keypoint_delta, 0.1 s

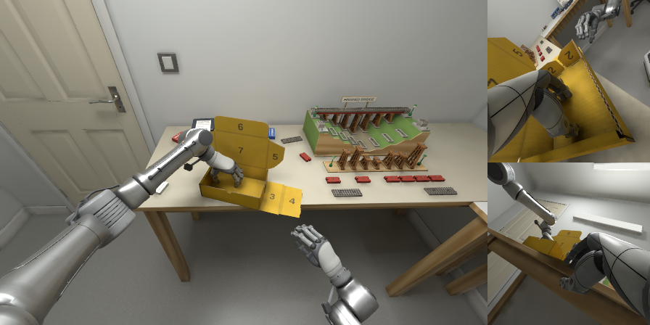R 183 662 357, -54 39 75, -22 -92 31, 29, tips 15 28 134, 25 74 135, 6 74 136, -11 74 131. L -69 611 572, 3 99 10, -99 2 13, 60, tips 12 -12 133, 25 -88 135, 7 -89 136, -11 -89 132. Base. Camera 1480, 0 66 75, 100 0 0

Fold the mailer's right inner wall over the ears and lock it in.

R491520523506493511508482510t500500500r500501500 L500509500501499500492502501t500497501i500498501m500500500r500500500 B500500500
